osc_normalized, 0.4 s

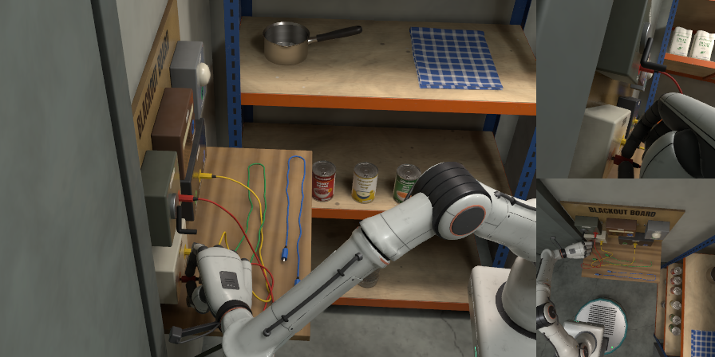R 773 79 73, 51 -47 -72, 7 -82 57, 0, tips 22 52 155, 26 79 158, 9 63 90, -14 61 80, -31 59 72. Base. Camera 492 1005 1160, 10 -75 -65, -99 -14 1

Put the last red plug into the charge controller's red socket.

[0.034, -0.007, -0.015, 0.000, 0.000, 0.000, 1.00, 0.000, 0.000, 0.000, 0.000, 0.000, 0.000, 0.000, 0.000, 0.000, 0.000, 0.000, 0.000, 0.000, 0.000, 0.000, 0.000, 0.000, 0.000]
